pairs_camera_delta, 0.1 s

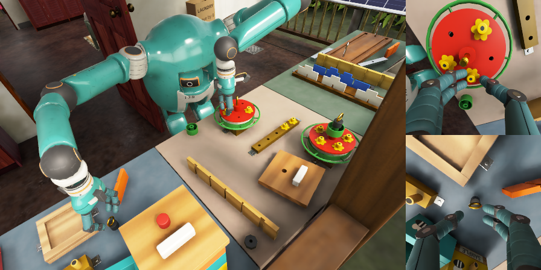R -264 224 643, 11 72 68, 24 -69 69, 34, tips 0 -26 146, 12 25 146, -12 25 146. L 89 -98 876, 9 69 72, 18 69 -70, 21, tips 0 20 145, 12 -19 146, -12 -19 146. Base. Camera 654, -10 -70 -70

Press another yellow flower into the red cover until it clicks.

R: position x=+0 y=+0 z=+0 grip=+1 thumb thumb_x=+0 thumb_y=+0 thumb_z=+0 index index_x=+0 index_y=+0 index_z=+0 middle middle_x=+0 middle_y=+0 middle_z=+0 | L: position x=-2 y=-13 z=-13 rotation rx=-0.1 ry=-0.4 rz=-0.4 grip=+2 thumb thumb_x=+0 thumb_y=+1 thumb_z=+0 index index_x=+0 index_y=+0 index_z=+1 middle middle_x=+0 middle_y=-1 middle_z=+0 | base forward=+0 left=+0 turn_left=+0.0
